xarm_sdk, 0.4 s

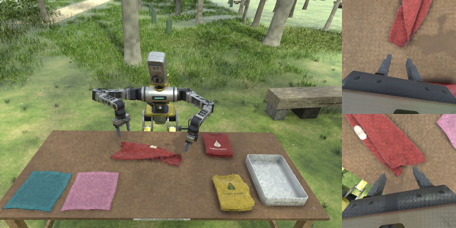R 460 -233 901, 6 7 -100, 79 -61 0, 73. L 577 192 870, 2 -22 -98, -96 28 -8, 40. Base. Camera 1615 49 1803, -84 3 -54, 2 100 2
right.set_servo_cartesian([460.3, -232.8, 901.3, 179.8, -5.3, 52.5])
right.set_gripper_position(562)
left.set_servo_cartesian([576.6, 191.5, 869.7, -175.1, -11.6, -107.3])
left.set_gripper_position(311)
base.move(0.0, 0.0, 0.0)

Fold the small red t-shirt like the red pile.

right.set_servo_cartesian([433.7, -256.9, 876.5, 180.2, -4.6, 69.2])
left.set_servo_cartesian([594.5, 150.6, 846.3, -177.0, -7.4, -108.7])
base.move(-0.1, 0.0, 0.0)
